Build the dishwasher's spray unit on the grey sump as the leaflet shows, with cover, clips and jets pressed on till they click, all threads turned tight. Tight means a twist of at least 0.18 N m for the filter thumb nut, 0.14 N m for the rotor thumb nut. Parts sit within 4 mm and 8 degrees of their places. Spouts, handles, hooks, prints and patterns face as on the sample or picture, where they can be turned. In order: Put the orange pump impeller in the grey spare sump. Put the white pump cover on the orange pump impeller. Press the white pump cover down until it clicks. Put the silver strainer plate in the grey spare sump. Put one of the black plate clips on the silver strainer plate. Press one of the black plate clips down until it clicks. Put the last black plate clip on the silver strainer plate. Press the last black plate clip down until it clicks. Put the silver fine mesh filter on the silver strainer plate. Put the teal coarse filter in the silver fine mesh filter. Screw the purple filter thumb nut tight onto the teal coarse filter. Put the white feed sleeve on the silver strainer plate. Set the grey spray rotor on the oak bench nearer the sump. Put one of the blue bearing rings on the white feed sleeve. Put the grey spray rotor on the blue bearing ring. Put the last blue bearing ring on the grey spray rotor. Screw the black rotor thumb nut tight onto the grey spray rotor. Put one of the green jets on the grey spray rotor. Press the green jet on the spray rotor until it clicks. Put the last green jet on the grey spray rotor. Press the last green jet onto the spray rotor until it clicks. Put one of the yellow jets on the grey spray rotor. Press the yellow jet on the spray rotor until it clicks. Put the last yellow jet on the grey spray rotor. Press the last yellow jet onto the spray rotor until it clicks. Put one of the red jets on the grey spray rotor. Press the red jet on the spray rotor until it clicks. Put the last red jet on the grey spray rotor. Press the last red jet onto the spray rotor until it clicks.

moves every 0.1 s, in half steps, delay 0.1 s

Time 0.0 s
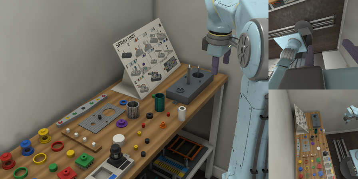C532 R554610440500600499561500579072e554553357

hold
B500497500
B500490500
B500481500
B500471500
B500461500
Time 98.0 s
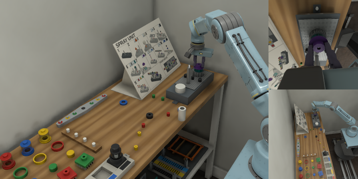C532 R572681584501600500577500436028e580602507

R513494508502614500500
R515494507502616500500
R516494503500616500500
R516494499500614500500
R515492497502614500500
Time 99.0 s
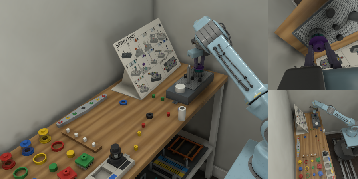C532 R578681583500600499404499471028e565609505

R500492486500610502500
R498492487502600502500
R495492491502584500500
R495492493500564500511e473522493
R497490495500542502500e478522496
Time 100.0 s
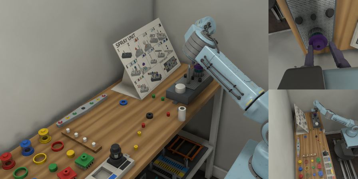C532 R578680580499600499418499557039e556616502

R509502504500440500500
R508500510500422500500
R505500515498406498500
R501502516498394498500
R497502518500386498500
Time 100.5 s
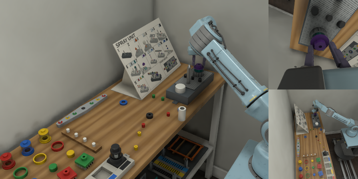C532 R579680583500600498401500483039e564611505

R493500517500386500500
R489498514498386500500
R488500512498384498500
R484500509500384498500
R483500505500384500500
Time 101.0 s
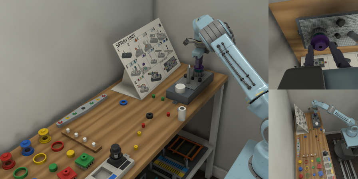C532 R576680587501600499470500405039e572608507

R484500501498386500500
R482500497498386498500
R483502495500384498500
R484500489498384500500
R488500486498384500500
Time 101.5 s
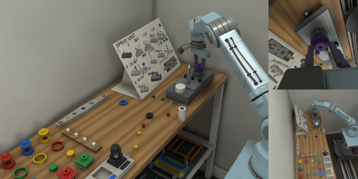C532 R571680586501600500570499428039e578603507

R490500486500386498500
R495500483500386498500
R497500481498386500500
R501500482498384500500
R505502483500384498500
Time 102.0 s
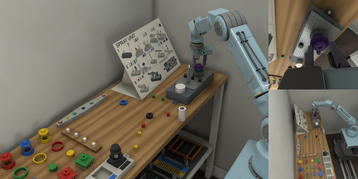C532 R570680581500600501596500528039e585597506

R509500483500384498500
R513500486498386500500
R514500490498386500500
R516500493500388500500
R517500497500390498500
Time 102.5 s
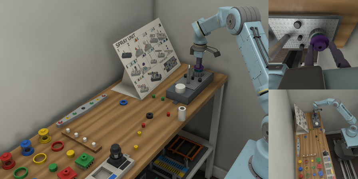C532 R573680578499600501521499598039e596594506

R518502499498396498500
R514502502498398500500
R513500506498404500500
R511500508500414500500
R505500509500430500500
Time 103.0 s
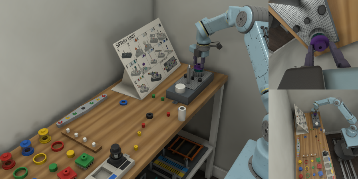C532 R577680579499600500434500575039e605596508

R501500508500452500461
R497502506500478500500
R500502502500494500500
hold
hold
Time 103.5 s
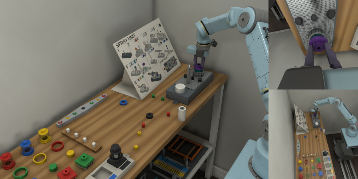C532 R577680580499600500419499559028e606597510

hold
hold
hold
R498500498500522500500
R496500497500546500500
R495500495500568500500
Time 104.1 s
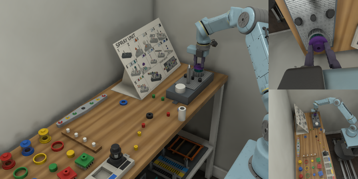C532 R577680580499600500426499568027e605597509

R493500495500582500500
R491500496502596502500
R488500498502604502500
R488500500502608500500
R487500502502610500500
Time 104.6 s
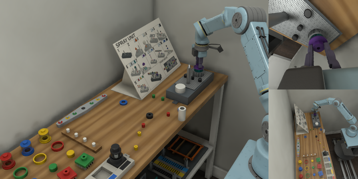C532 R574680579499600500502500600027e597595507

R489500506502612500500
R490498508502612500500
R492498511502614500500
R494498511502616500500
R498498514502614500500
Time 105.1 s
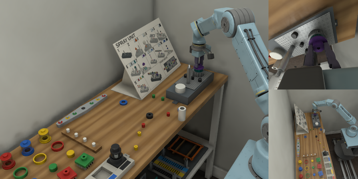C532 R571680581499600500588500547027e587597506

R500498514502614500500
R501498514502616500500
R506496513502614500500
R508496512502614500500
R510496510502612500500
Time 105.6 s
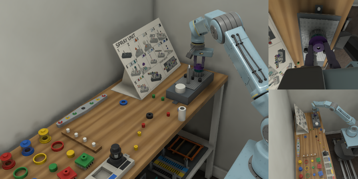C532 R572681584501600500583500445027e578602506

R511496508500616500500
R513496506502614500500
R514496502502612500500
R514496500502614500500
R513496496502614500500
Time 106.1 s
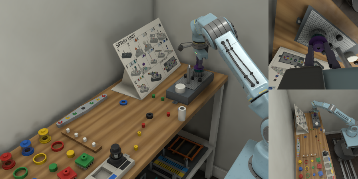C532 R575681585501600499491499400027e571607507

R513496494502614502500
R510496492502612502500
R508494491502614500500
R506494489502614500500
R504494489502614500500
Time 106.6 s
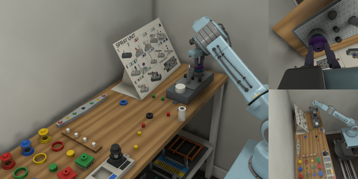C532 R578681583500600498408499461027e564611505

R500494488502614502500
R498494487502612502500
R496494489502608500500
R494494491502596500500e455550492
R495492493502578500500e452574497
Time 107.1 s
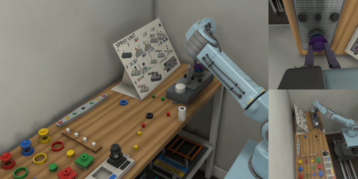C532 R577681580499600498419500559027e554619502

R495492495502558500500e457592502
R494492497502538500500e473576505
Re489536502
hold
R498494502
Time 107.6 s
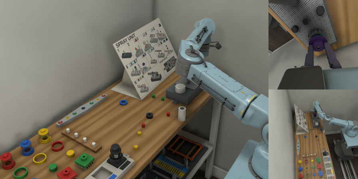C532 R577681579499600499445500584028e548634503

hold
R498494502502504502511
hold
hold
hold
